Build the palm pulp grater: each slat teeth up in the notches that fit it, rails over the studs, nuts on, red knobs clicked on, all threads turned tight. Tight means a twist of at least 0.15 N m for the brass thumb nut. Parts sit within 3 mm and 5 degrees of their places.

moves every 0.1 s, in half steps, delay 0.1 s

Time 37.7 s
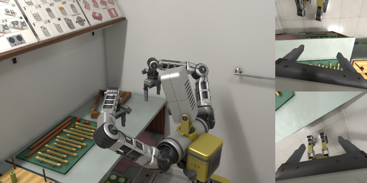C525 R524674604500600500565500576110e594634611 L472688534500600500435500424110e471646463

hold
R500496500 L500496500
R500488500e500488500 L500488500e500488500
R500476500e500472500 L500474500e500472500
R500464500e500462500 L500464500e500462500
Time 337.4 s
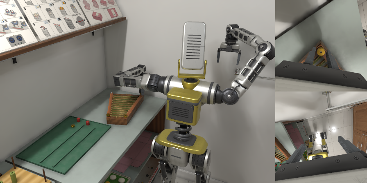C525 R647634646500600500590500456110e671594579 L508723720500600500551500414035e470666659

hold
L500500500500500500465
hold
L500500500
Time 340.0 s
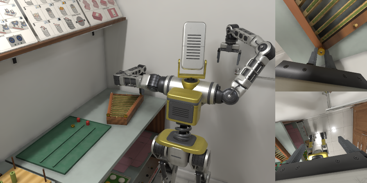C525 R647634646500600500590500456110e671594579 L508724720500600500460500592023e470665659

L498500499502606501500
L498500499501604503500
L498500499501604503500
L500500500500606500500
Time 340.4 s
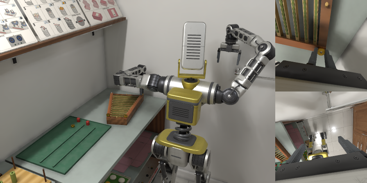C525 R647634646500600500590500456110e671594579 L508724720500600500546500589023e470665659

L500500500500608500500
L500500500500608500504
L500500500500600500500
L500500500500562500500
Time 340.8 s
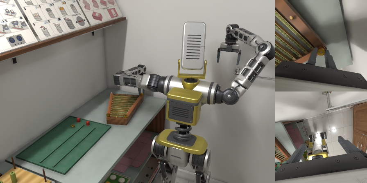C525 R647634646500600500590500456110e671594579 L508724720500600500592500539025e470665659

L500500500500522500504
hold
hold
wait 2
L500500500500502500510
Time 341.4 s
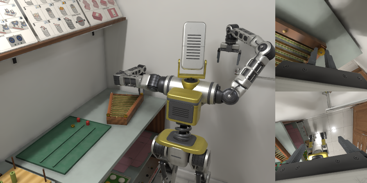C525 R647634646500600500590500456110e671594579 L508724720500600500599499513024e470665659

hold
hold
hold
L500494500
L500482500
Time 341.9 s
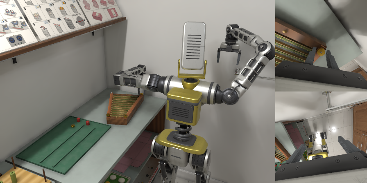C525 R647634646500600500590500456110e671594579 L508724720500600500599500512034e470665659

L489470491500498500504
L470466475500494500500
L450472456500486500500
L431482440500472500500
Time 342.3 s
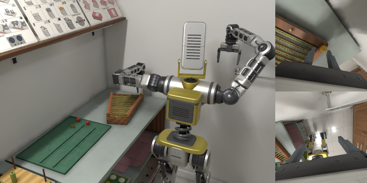C525 R647634646500600500590500456110e671594579 L504717717500600501599500515038e465657653

L418490430500462500500
L417496429500456500500e471416420
L417500429498452499500
L418500427498448499500
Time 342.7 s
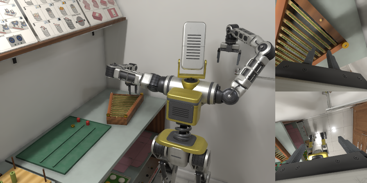C525 R647634646500600500590500456110e671594579 L486716702500600501590499544038e458639635

L416500426500446500500
L417500429500444500500
L417500429498440499500
L417500429498438499500
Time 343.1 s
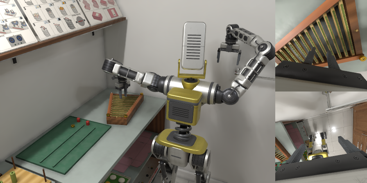C525 R647634646500600500590500456110e671594579 L470716688500600501568499573038e458629624

L417500429499438502500
L417500429499438502500
L417500429500438500500
L415500428500438500500
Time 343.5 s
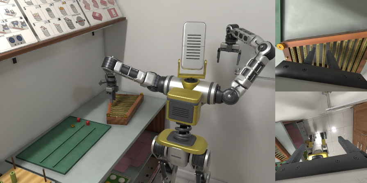C525 R647634646500600500590500456110e671594579 L450716670500600501521499598038e461621609

L417500429498436499500
L417500429498438499500
L417500429500440500500
L418500427499440502500
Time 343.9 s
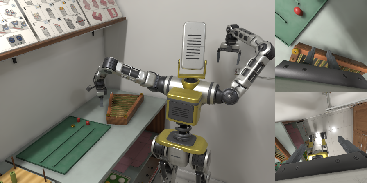C525 R647634646500600500590500456110e671594579 L433716656501600500479500598038e462621603

L418500427499442502500
L417500429500444500500
L415502428500448500500e491522495
L417502429498452499500
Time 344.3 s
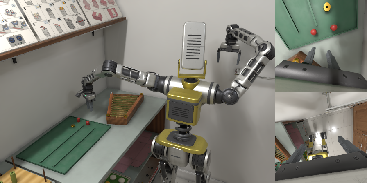C525 R647634646500600500590500456110e671594579 L415716640500600501438499579038e461625598

L419508433497454501500
L421522434499458502500
L433534444499468502500
L455546462500480500500
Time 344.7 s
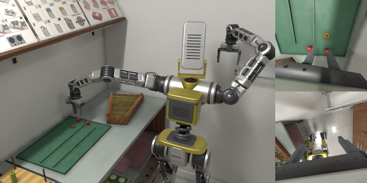C525 R647634646500600500590500456110e671594579 L397718625500600500415500552038e457634599

L475544480499490502500
L490534494499498502500
L497520498
hold
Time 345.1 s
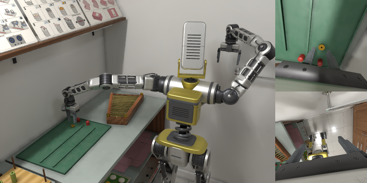C525 R647634646500600500590500456110e671594579 L390727620501600500410500544038e455646601

Le501504494
hold
hold
hold
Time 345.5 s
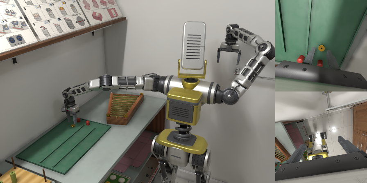C525 R647634646500600500590500456110e671594579 L390728619500600500410500544038e455647600

L500500500e500504496
Le502516485
Le504526477
Le502528480
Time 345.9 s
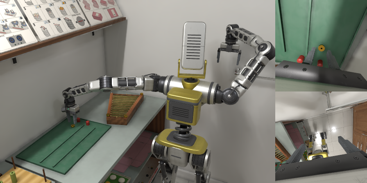C525 R647634646500600500590500456110e671594579 L390728619500600500410500544038e455648599

Re499498502 Le503532483
Le505534484
Le507536485
Le506534490
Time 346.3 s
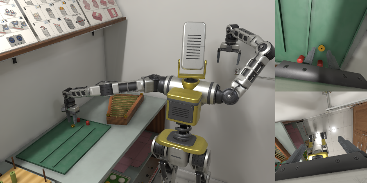C525 R647634646500600500590500456110e671594579 L390728619500600500410500544038e456657594

Le502536497
hold
hold
hold
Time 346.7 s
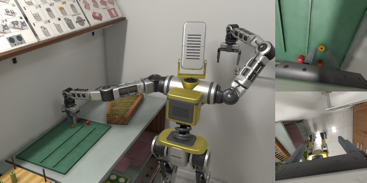C525 R647634646500600500590500456110e671594579 L390728619500600500410500544038e457662593

hold
L499508502
L496518502
L497526501
L499530502
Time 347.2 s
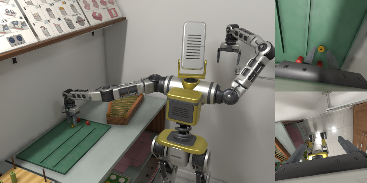C525 R647634646500600500590500456110e671594579 L390731620500600500410500544038e456664595

L500526500
L500518500
hold
L500502500
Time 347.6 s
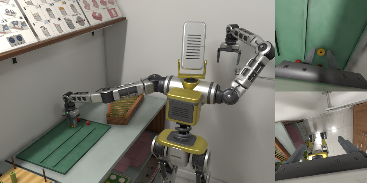C525 R647634646500600500590500456110e671594579 L390735620500600500410500544038e456666596

L500500500500500500462
hold
hold
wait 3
L500488500
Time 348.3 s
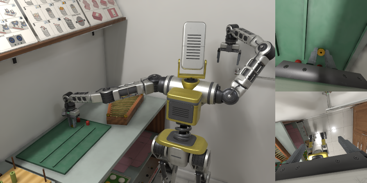C525 R647634646500600500590500456110e671594579 L390735620500600500410500544024e457666596

L500474500
L502456501500498500500
L505440508500492500500
L513424524500472500500
